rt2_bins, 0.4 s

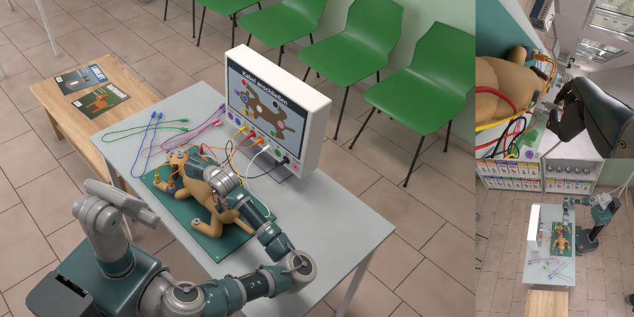R 548 124 151, 81 40 -43, -46 89 -2, 2, tips 18 34 106, 18 58 108, 6 45 63, -10 43 56, -22 42 51. Base. Camera -203 -468 1209, 58 34 -74, 51 -86 0

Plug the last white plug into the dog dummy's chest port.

0 122 128 129 128 128 128 255 128 128 128 128 128 128 128 128 128 128 128 128 128 128 128 128 128 128
